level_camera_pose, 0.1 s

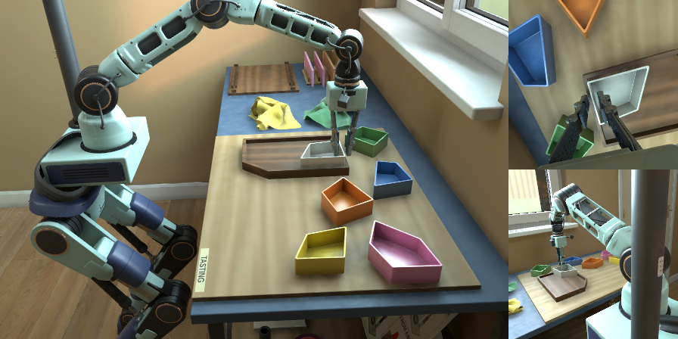R 214 571 1106, -1 100 1, -100 -1 -1, 22. Base. Camera 642, -2 49 87, 100 5 0
R554643527499600501400499499022 B500500500

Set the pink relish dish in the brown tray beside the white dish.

R553637525498600500400498499022
